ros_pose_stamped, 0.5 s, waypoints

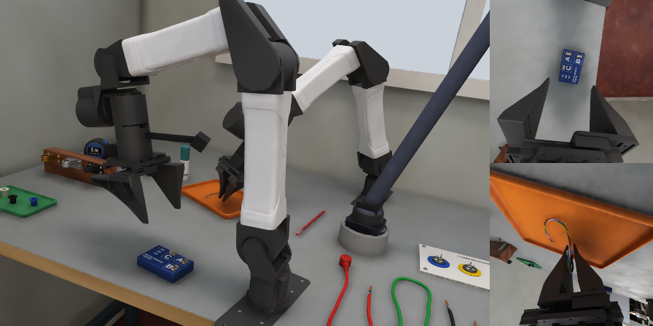R 332 49 22, 35 39 -85, -91 -7 -41, 9. L 259 342 110, -21 0 -98, -2 100 0, 75. Camera -173 797 409, 49 -81 -31, -83 -55 10
right_pose: {position: {x: 0.3322, y: 0.0487, z: 0.0224}, orientation: {x: -0.730, y: 0.627, z: -0.009, w: 0.272}}
right_gripper: {position: 0.0088}
left_pose: {position: {x: 0.2587, y: 0.3419, z: 0.1097}, orientation: {x: 0.007, y: -0.994, z: 0.001, w: 0.107}}
left_gripper: {position: 0.0745}

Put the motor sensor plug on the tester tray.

right_pose: {position: {x: 0.3352, y: 0.0508, z: 0.0209}, orientation: {x: -0.728, y: 0.625, z: -0.012, w: 0.281}}
right_gripper: {position: 0.0058}
left_pose: {position: {x: 0.2587, y: 0.3419, z: 0.1097}, orientation: {x: 0.007, y: -0.994, z: 0.001, w: 0.106}}
